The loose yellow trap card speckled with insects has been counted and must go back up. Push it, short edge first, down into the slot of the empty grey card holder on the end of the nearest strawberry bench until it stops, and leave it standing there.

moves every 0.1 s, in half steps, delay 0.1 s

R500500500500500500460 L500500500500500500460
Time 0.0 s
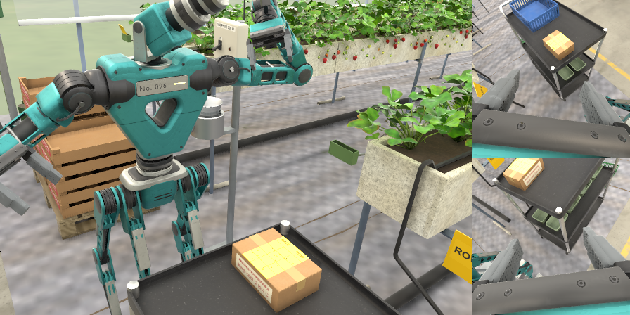C528 R411616421576564487478507403094e345633474 L529572528508559420406532514094e561597602

R509502499500500500460 L508508491501500502460
R525506499500500500460 L522518474500500504460
R539510500500500500460 L533528458500500512500
R548512500500500500460 L540538449502500520460
R557514499500502500460 L539542447503498529460
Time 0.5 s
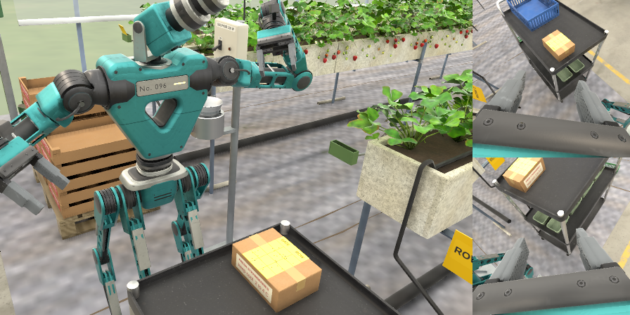C528 R417618421575564487478507403070e345632473 L535577521504560420404525514072e561601600

R566514499500504500460 L534540450503498533460
R571516498502506499463 L528538453502498536468
R572516497502508499500 L527538454502498536500
R575516498501506502500 L526538453502498536500
R577516497502506503500 L524540454503498537500
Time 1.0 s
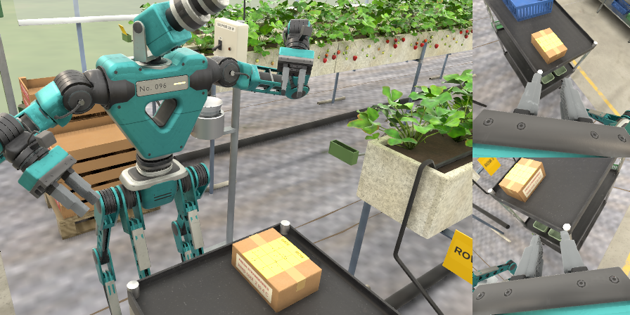C528 R436622420575565485473508404025e346628466 L543588507485561422401493513027e560608599

R575516498502508503500 L522540455504498535500
R571516498502508503500e523462445 L521538456504498535500e502484503
R570516497503508505500e550500443 L519538457502498536500e504480502
R572516497504508507500e576528444 L518540455502498536500e506478499
R575516498504508507500 L517540453502498536500e510478490
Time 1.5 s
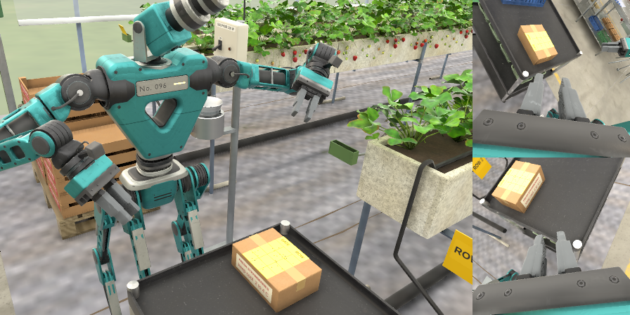C528 R457627419570569481466509406020e352618451 L549599494465555424410459511026e560606600

R575516498503508510500 L516540456502498536500e512502477
R575516498504506511500 L516542456502496536500
R573516499504508511500 L512542454502496536500
R572518500503508512500 L510542453502498536500
R571518498504508514500 L509544456502498536500
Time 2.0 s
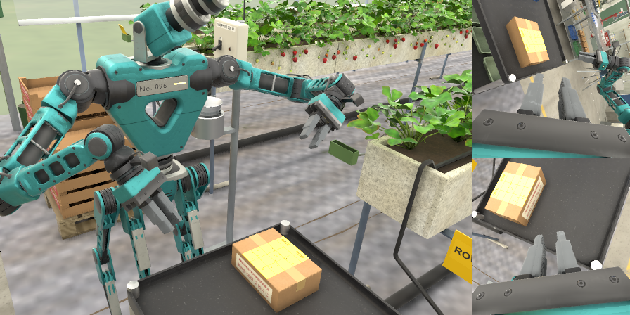C528 R477632419561577480459509409020e379627438 L553611482450542424429430507026e563611592

R572518497505508516500 L507544457504498535500
R572518500505508516500 L507544457504496535500
R571518498504508519500 L506544455502496536500
R571518498504508519500 L506544455502496536500
R569518499504508519500 L506544455502496536500
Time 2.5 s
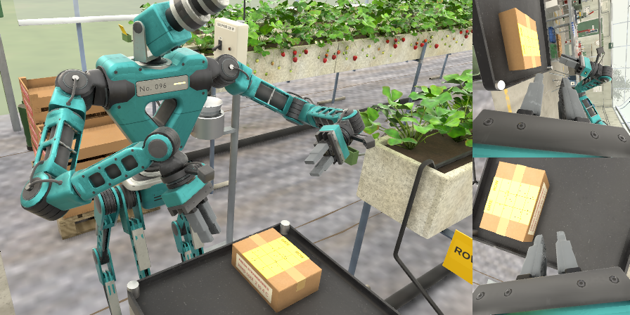C528 R498637418546586479451505413020e406626434 L555623469440525424457410504026e561625578

R564520500504508519500 L505544458502496536500
R562518499504508514500 L502546455502498536500
R559518498502504511500 L501550451502496536500
R552516498501502506500 L500552449502496531500
R547514501 L500554449501498522500
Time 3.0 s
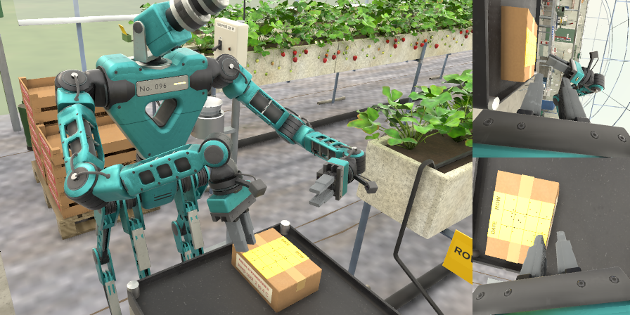C528 R515643418531593480445500416020e429619436 L556637456437505423491400500026e555636564

R541512499 L499552450501498513500
R536512498 L497546455
R530510499 L496538465
R523508500 L496530472500500500500
R514506501 L499518482
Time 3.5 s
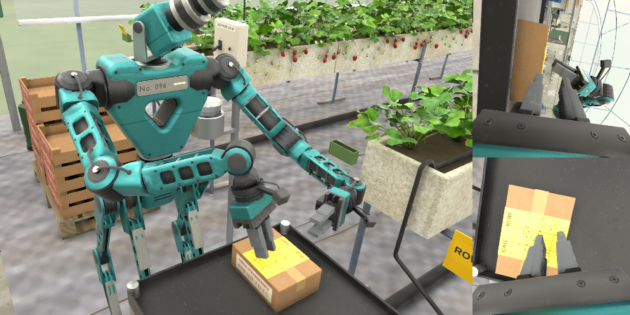C528 R525646417531593480445500417020e438617439 L555649444437500422500400500026e550640549

L500506493
R500500500 L499500498
hold
hold
R503518501 L495504496
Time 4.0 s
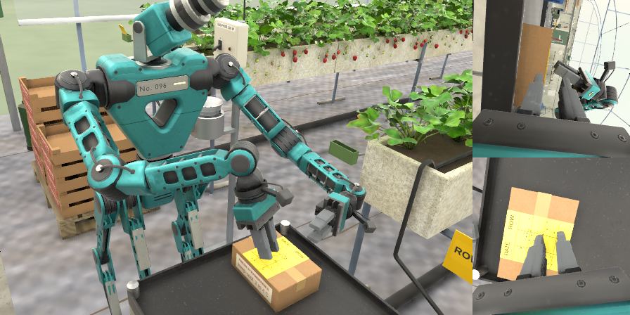C528 R527646417531593480445500417020e440616440 L555651442437500422500400500026e549640545

R504532502 L491506489
R504532502 L488506484
R504524502 L487504485
R508512507 L485506486503498501500
R514510513 L488506484
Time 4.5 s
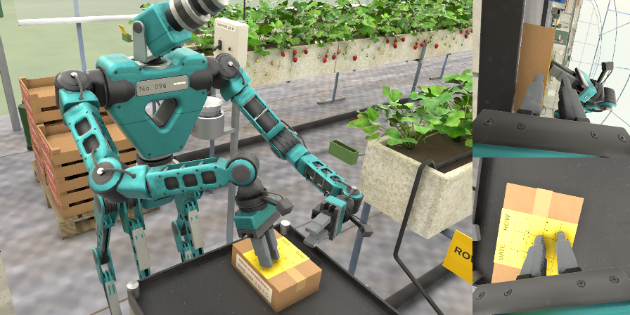C528 R527652418531593479445500417020e440618441 L552652439437500422500400500026e548641543

R521510516501500502500 L491504484500500500500
R527510519 L492502486
R528510521 L494502490
R528512521 L495500491
R524512518
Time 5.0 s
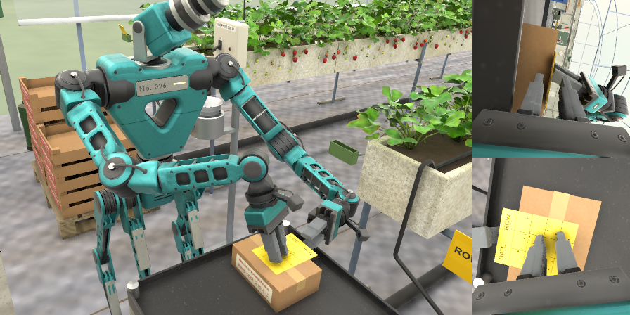C528 R533652422531593479445500417019e445617444 L549653436437500422500400500026e546641541

R521510516
R513510511
hold
hold
R498478501e503498501 L502502499500500500473
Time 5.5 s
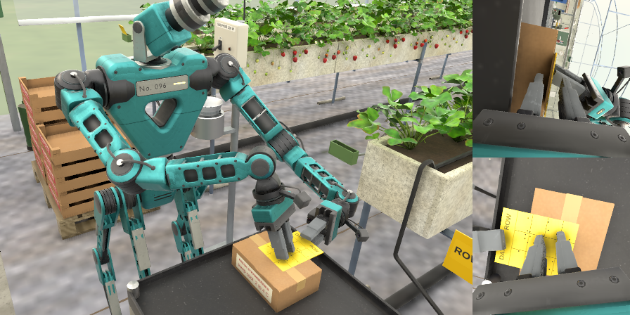C528 R536652424531593479445500417019e448616446 L549653435437500422500400500026e546641541

R492448502 L502504499
R480430505
R467432507 L498500501
R460440507
R454448508 L500498500
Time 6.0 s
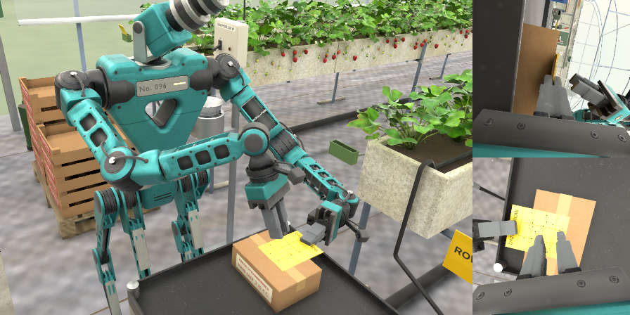C528 R531637425531593479445500417020e446613443 L549653435437500422500400500001e546641541

R452460509e467492475 L501480502
R457470509e467488475 L502460508
R466478508e472490479 L508444521
R473484506e478488483 L513434534502500499500
R486490504 L518432552507500492500
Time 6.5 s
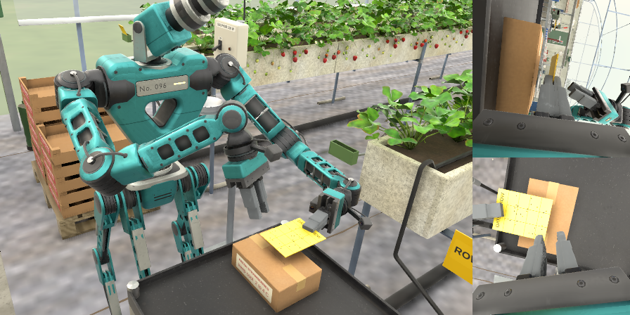C528 R520628428531593479445500417020e438610437 L550643438438501422500400499000e549640545

L520438570512500484500
L522450578515500478500
L522462578519500473500
L520470579520502470500
L519474581520502470500
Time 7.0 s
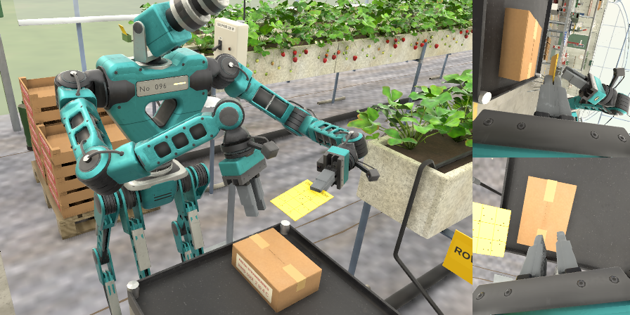C528 R519627428531593480445500417020e436609435 L556629458441524423480403485000e560629565

L520476583520500470500
L520480583520502470500
L522482582521502472500
L523482584521500472500
L522482586520500470500
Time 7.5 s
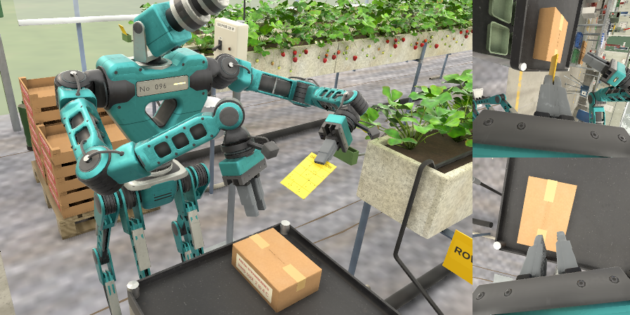C528 R519627428531593480445500417020e436609436 L562623481452554431454417468000e565611585

L522484586520502470500
L522486586521502472500
L525486587521500472500
L525488587520500470500
L525488587521502469500
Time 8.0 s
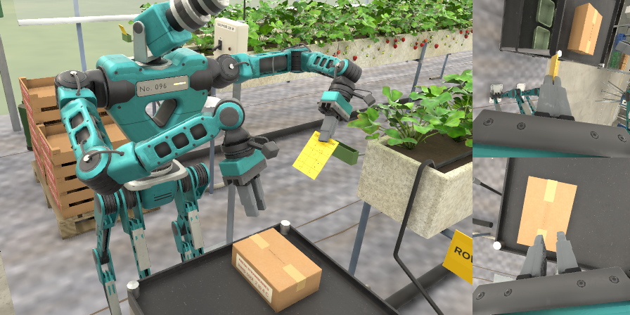C528 R519627428531593480445500417020e436609436 L569618506471577444433442454000e560586603

L528488588522500471500
L529488590521500472500
R500500500 L529490590520500470500
L531492589520500470500
L534492591521500472500
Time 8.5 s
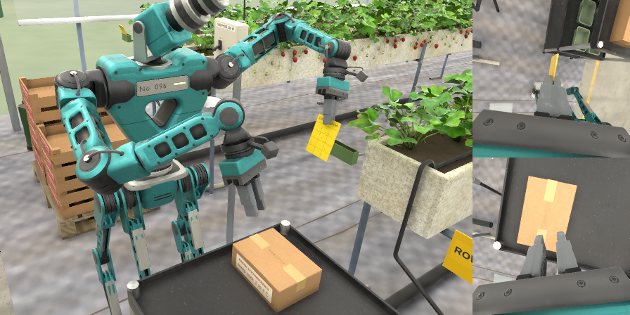C528 R519627428531593480445500417020e436609436 L577615530496592460420473446000e544563615

L536492590521500472500
L537494587516500477500
L536496581512500484500
L533498569508500491500
L529500557
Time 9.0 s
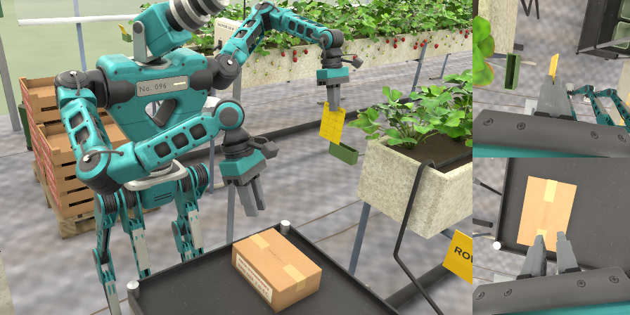C528 R519627428531593480445500417020e436609435 L587614554516595474417498444000e529555622

L523504544
L519504533
L512502516
hold
L500500500
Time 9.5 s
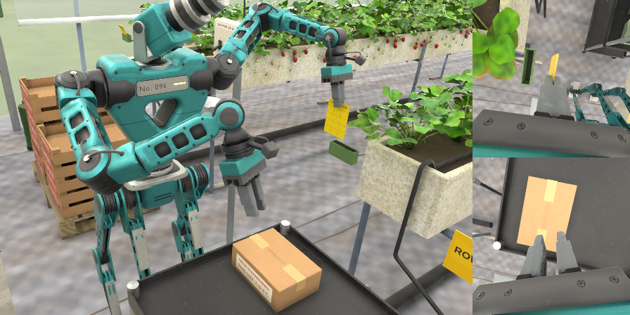C528 R519627428531593480445500417020e436609435 L592614563516595475417499444000e526556624

hold
L504500502
L519500510
L537504520
L547512526
L548520527
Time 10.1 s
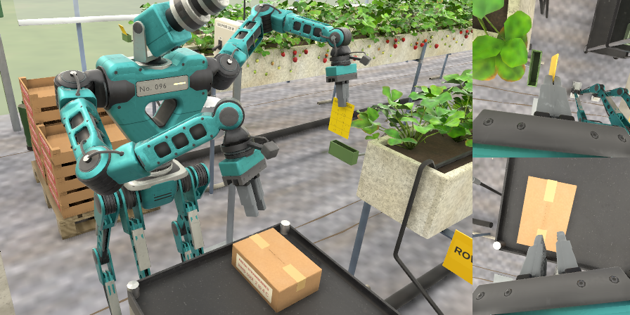C528 R519627428531593480445500417020e436609435 L597615566516595475417499444000e528557624

L537532520501500497500
L524544514
L513548506
L505548501
L499544498502494499500
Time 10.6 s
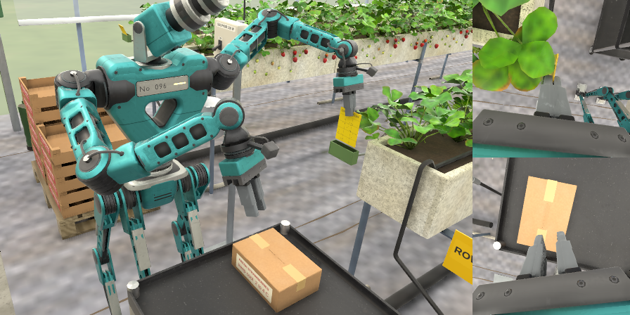C528 R519627428531593480445500417020e436609435 L605626570517595475417500444000e534561623

L494538497502488499500
L494534497501488497500
L496530498501488497500
L496526498502490499500
L496522498502494499500
